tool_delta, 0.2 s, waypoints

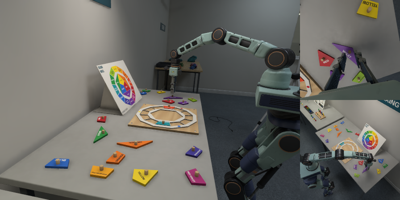R 198 363 1477, 0 100 1, 37 -1 93, 32. Base. Camera 427, 1 29 96, 100 -4 0

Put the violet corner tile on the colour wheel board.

R500499512500500500500
